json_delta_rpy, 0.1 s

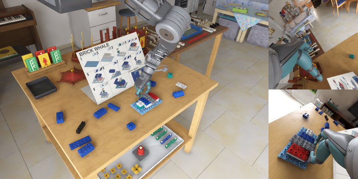R 219 -321 28, 7 -3 -100, -100 0 -7, 16, tips 17 25 107, 17 67 108, 7 45 65, -10 42 58. L 457 -51 379, 0 0 -100, -100 0 0, 96, tips 15 12 123, 21 -106 124, 4 -106 125, -13 -107 122. Base. Camera -376 -932 747, 51 59 -62, 76 -65 0

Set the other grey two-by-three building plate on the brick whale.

{"right": {"grip": 0.01}}
